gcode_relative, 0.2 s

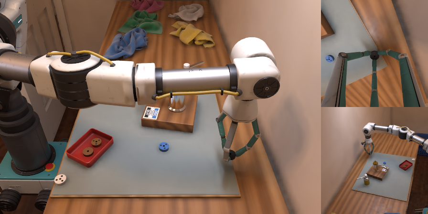R 791 -339 65, 0 0 -100, 51 -86 0, 24, tips 0 -19 198, 16 9 199, -16 9 199. Base. Camera 608 -860 654, -1 77 -63, 100 1 -1

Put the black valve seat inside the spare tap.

G91 G1 X-17.0 Y26.6 Z36.3 A0.0 B0.0 C0.0 S9.4
